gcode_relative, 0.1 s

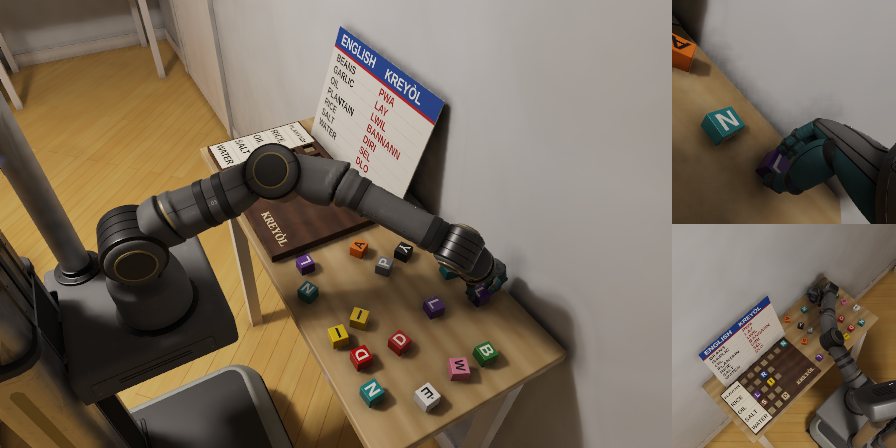R 614 -259 25, 0 0 -100, 100 2 0, 27, tips 13 19 105, 18 59 106, 3 59 106. Base. Camera 101 -632 755, 34 64 -69, 88 -47 0

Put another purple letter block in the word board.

G91 G1 X-0.1 Y0.1 Z1.0 A0.0 B0.0 C0.0 S12.1
M100 (thumb) 1.0 4.0 0.0
M100 (index) -1.0 -2.1 0.1
M100 (middle) 0.2 -1.0 0.2
